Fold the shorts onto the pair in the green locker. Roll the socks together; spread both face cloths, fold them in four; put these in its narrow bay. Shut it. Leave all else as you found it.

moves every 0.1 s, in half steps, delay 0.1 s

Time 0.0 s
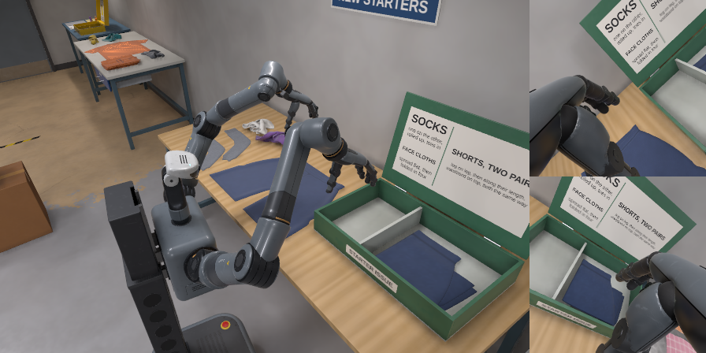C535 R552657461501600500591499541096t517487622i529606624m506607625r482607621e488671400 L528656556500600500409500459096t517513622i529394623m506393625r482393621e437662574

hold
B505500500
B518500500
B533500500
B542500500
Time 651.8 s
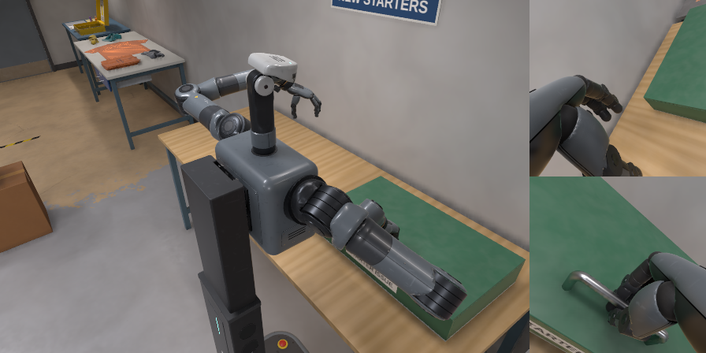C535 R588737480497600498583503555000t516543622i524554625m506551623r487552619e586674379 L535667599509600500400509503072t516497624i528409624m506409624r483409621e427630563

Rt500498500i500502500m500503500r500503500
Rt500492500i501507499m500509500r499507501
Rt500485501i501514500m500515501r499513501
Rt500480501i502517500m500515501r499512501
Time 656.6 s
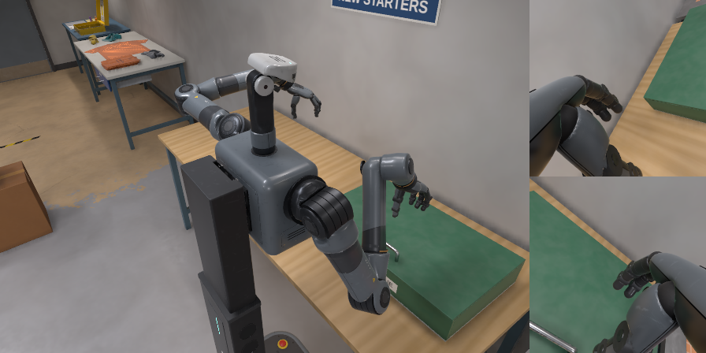C535 R601692474497600498583503555072t516502624i528591624m506591625r483591621e560711408 L535667599509600500400509503072t516497624i528409624m506409624r483409621e427630563

done
